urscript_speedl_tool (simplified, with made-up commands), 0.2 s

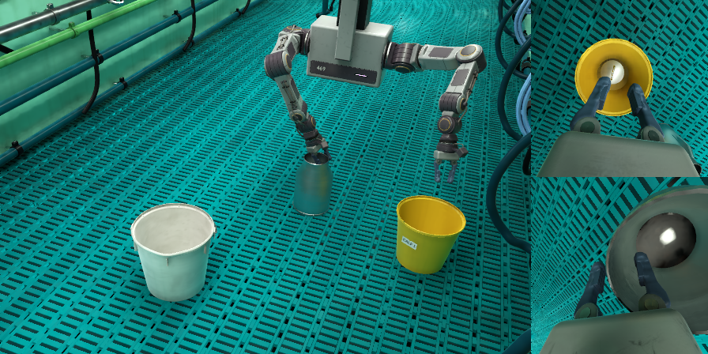R 287 1089 1869, 47 88 -6, -67 31 -67, 41. L 639 929 1511, -1 91 -41, -100 0 2, 25. Base. Camera 1286, 3 53 85, 100 -5 0

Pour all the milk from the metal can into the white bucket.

right: speedl(in_tool([0.000, 0.000, 0.000, 0.00, 0.00, 0.00]), a=5)
right: rq_move(251)
left: speedl(in_tool([0.000, 0.000, 0.000, 0.00, 0.00, 0.00]), a=5)
left: rq_move(166)
set_base([0.000, 0.000, 0.00])
